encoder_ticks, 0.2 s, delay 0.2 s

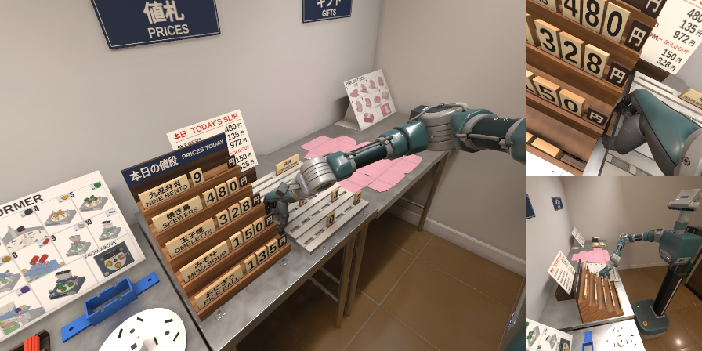R joints 71 41 -94 102 38 -50 83, 576 -29 6, -1 29 -96, 100 4 0, 29, tips 15 15 124, 15 75 126, 6 44 64, -10 41 56, -22 41 51. Torso joints 687. Base. Camera 152 292 519, 68 -49 -54, -63 -77 -9
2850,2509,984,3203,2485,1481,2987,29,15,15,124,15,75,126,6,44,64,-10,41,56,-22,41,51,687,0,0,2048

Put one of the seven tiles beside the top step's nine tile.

2879,2530,998,3231,2527,1459,2964,14,15,28,123,16,63,123,6,45,63,-10,43,56,-21,41,51,687,0,0,2048
